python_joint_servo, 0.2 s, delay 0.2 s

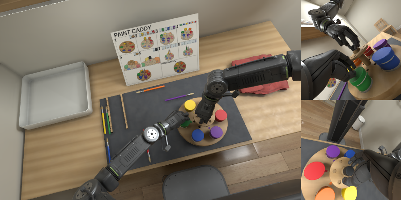R joints 89 27 -118 100 108 -56 -81, 406 -69 133, 22 -15 -96, -77 57 -27, 40, tips 12 12 104, 20 65 105, 5 66 106, -8 34 55, -18 32 50. L joints 26 43 -67 101 120 -13 -82, 416 17 85, 21 -53 -82, -31 76 -57, 4, tips 13 -32 103, 20 -48 105, 5 -48 105, -8 -34 55, -18 -33 50. Torso joints 787. Base. Camera 195 154 894, 40 0 -91, -22 -97 -9
right.servo_j([1.557, 0.471, -2.064, 1.748, 1.885, -0.977, -1.419])
right.gripper.move(0.040)
right.move_thumb(0.012, 0.012, 0.104)
right.move_index(0.020, 0.065, 0.105)
right.move_middle(0.005, 0.066, 0.106)
right.move_ring(-0.008, 0.034, 0.055)
right.move_little(-0.018, 0.032, 0.050)
left.servo_j([0.447, 0.756, -1.169, 1.757, 2.099, -0.223, -1.437])
left.gripper.move(0.004)
left.move_thumb(0.013, -0.032, 0.103)
left.move_index(0.020, -0.048, 0.105)
left.move_middle(0.005, -0.048, 0.105)
left.move_ring(-0.008, -0.034, 0.055)
left.move_little(-0.018, -0.033, 0.050)
torso.move(0.787)
base.move(0.000, 0.000, 0.000)

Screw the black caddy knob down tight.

right.servo_j([1.547, 0.423, -2.039, 1.701, 1.906, -1.121, -1.739])
right.gripper.move(0.041)
right.move_ring(-0.009, 0.034, 0.055)
right.move_little(-0.017, 0.032, 0.050)
left.servo_j([0.444, 0.749, -1.170, 1.746, 2.098, -0.226, -1.442])
left.gripper.move(0.027)
left.move_thumb(0.011, -0.009, 0.107)
left.move_index(0.020, -0.049, 0.105)
left.move_middle(0.005, -0.049, 0.106)
torso.move(0.784)
